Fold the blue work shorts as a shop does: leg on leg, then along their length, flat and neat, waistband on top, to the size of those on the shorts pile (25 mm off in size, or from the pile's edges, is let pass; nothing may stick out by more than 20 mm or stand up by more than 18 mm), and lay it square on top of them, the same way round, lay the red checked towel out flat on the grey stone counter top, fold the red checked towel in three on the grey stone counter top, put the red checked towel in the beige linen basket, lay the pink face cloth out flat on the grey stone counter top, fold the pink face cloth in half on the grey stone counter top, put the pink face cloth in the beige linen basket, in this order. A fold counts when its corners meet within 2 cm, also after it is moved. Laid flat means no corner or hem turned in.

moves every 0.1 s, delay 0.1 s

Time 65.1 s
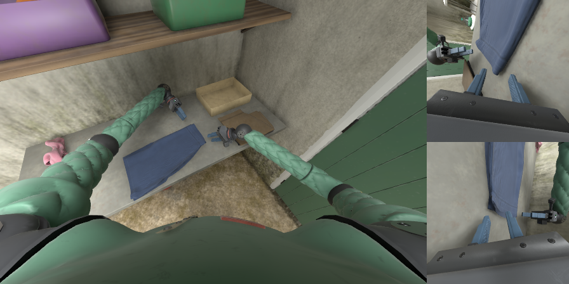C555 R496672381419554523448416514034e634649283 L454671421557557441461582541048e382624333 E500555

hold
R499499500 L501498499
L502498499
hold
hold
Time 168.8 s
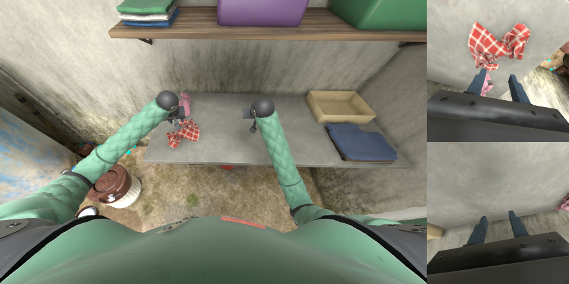C555 R552640394502581559400501502046e602670273 L451643389493593537401499484049e360638300 E500555

Re537479514
Re536478514
Re536475515
Re533475515
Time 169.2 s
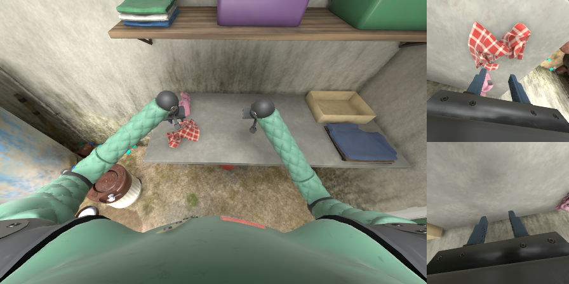C555 R552640394502580559400501503046e619660278 L451643389493593537401499484049e360638300 E500555

Re531475516
Re530473516
Re528472516
Re526471516
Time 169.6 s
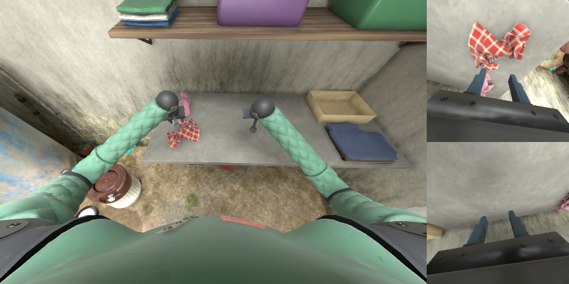C555 R552640394502581559400501502046e634649283 L451643389493593537401499484049e360638300 E500555

Re524472516
Re522471516
Re520471515
Re519469516
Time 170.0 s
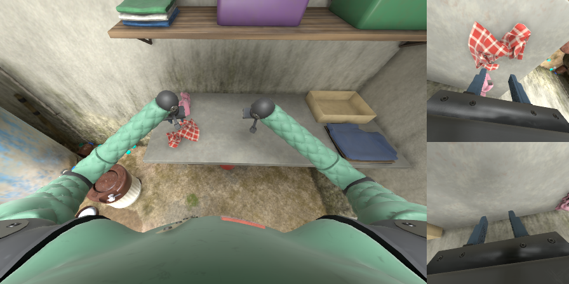C555 R552640394502580559400501502046e645636289 L451643389493593537401499484049e360638300 E500555

Re517470516
Re515471515
Re513472515
Re512472515
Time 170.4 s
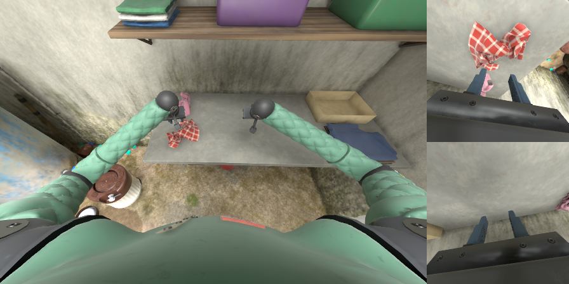C555 R552641394502580559400501502046e654623294 L451643389493593537401499484049e360638300 E500555

Re511471515
Re510471515
Re508473514
Re506477512
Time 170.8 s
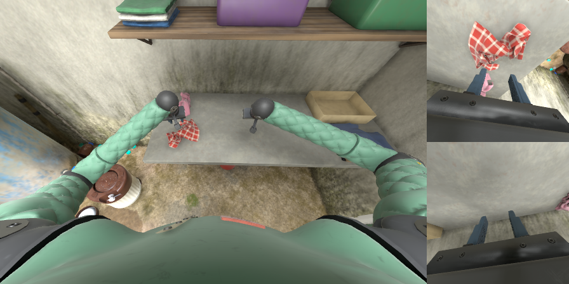C555 R552640394502580559400501502046e660610300 L450643389493593537401499484049e360638300 E500555

R500498499
hold
hold
hold
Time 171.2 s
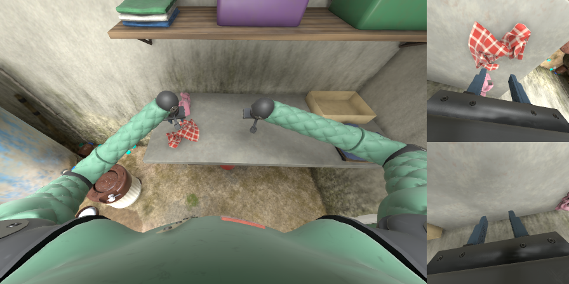C555 R552640394502581559400501502046e662604302 L450644389493593537401499484049e360638300 E500555

Le498496505
Le489485510
Le483475514
Le482471514
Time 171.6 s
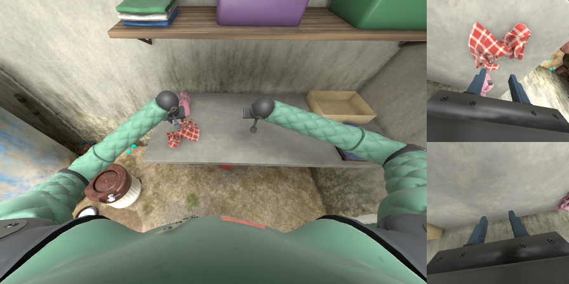C555 R552640394502581559400501502046e662604302 L450643389493593537401499484049e357635301 E500555

Le484471514
Le485472514
Le487473514
Le488472514
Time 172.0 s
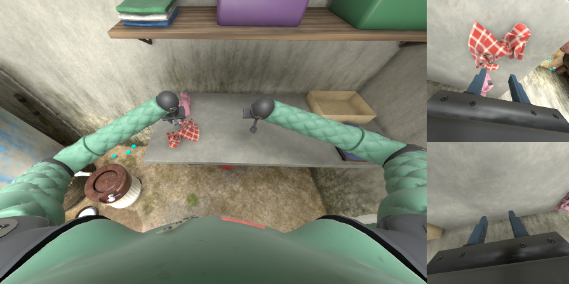C555 R552640394502581559400501502046e662604302 L451643389493593537401498484049e349623307 E500555

Le490472513
Le490472513
Le492473513
Le493474513
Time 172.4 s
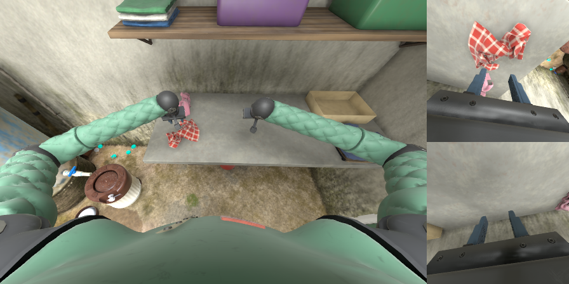C555 R552640394502581559400501502046e662604302 L450643389493593537401499484049e344610312 E500555

Le495474513
Le495474512
Le498482509
hold
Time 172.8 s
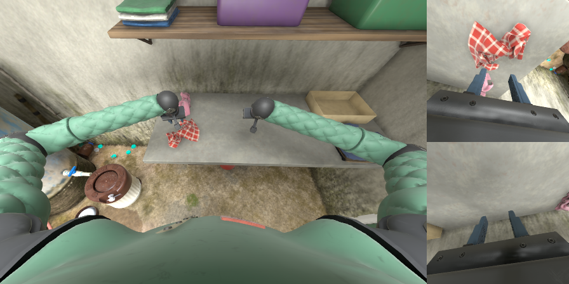C555 R552640394502581559400501502046e662604302 L450643389493593537401499484049e340598316 E500555

hold
R491501496498500500500 L498500501499501500500
R480505492496500500497 L495502504498502499500
R469509489494500500500e476514522 L492505507497502499500
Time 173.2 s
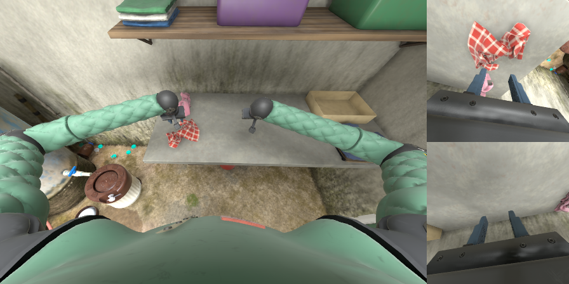C555 R549641393502582557400501502046e661605303 L450644390493593536401499485049e339596317 E500555

R461511486492500500500e469516526 L490507508496503500500
R457511485492500500500e464519527 L489507509495504499500
R457512484492500500500e463520525 L489506510496503499500
R458512484491500500500 L489506509496503499500
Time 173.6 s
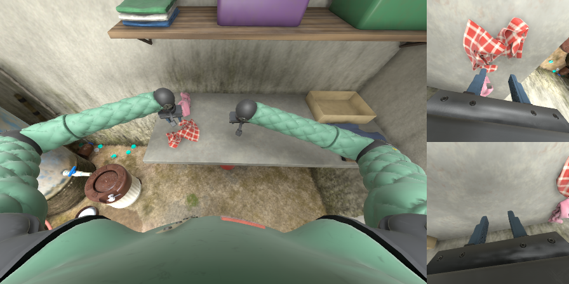C555 R533646387502588548400501502043e650611313 L446647394496595530401499490049e338595316 E500555

R458512484491500500500 L491506509495504499497
R459512484492500500500 L491506509495504500500
R459513484491500500497e460517518 L491507509496503500500
R458512485491500501497e459516517 L491507509496503499500
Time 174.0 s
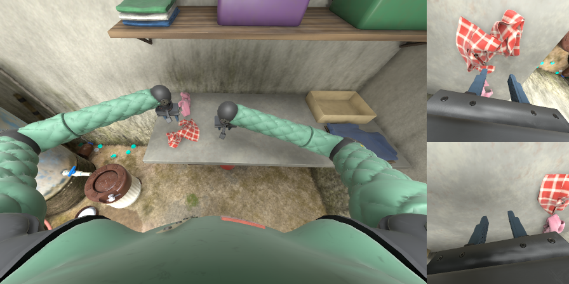C555 R516651382502593538400501502043e634620322 L442650398498597524400499495046e338594315 E500555

R459511485492500501500e459515515 L491506509496503499500
R458512484492500500500e458516513 L490506509496503500500
R461511486492500500500e459515511 L491506508496504500500
R468509488493500501500e467512507 L494505507496503500500
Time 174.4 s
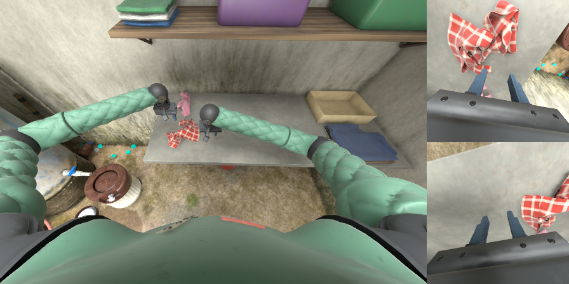C555 R496658375501597524400501502040e616627328 L437654403500598517400500500046e338593315 E500555

R478506490495500501500 L496503505497502500500
R490502495
hold
L501497499
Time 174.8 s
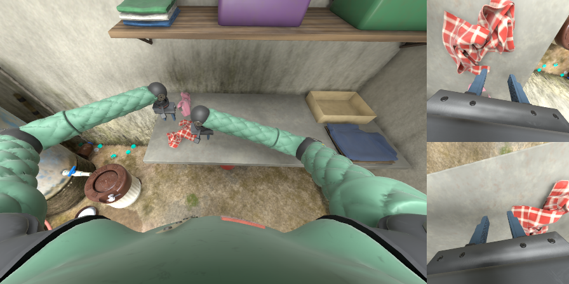C555 R487661372501598518400500502040e607631330 L436656405501599514400500503046e339593316 E500555

R501499499
hold
hold
R500499499 L501499499
hold
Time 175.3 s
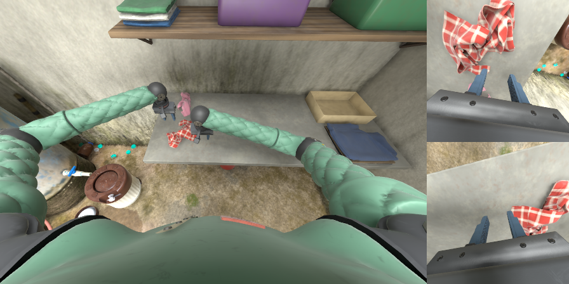C555 R487661372500598518400500502040e606631330 L436656405500599514400500503046e339593316 E500555

R500498499
hold
hold
hold
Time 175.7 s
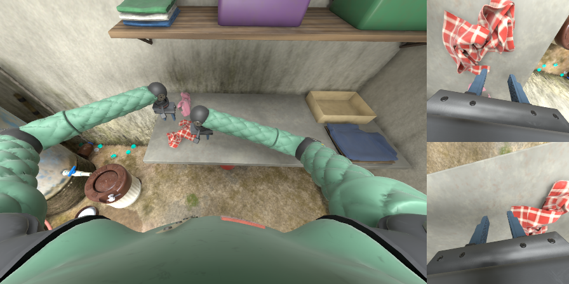C555 R487661372500598518400500502040e606631330 L436656405500599514400500503046e339593316 E500555

R496502503499502501500
R489506508498504503503
R482510512497506505500 L501499500
R478512515497508507505
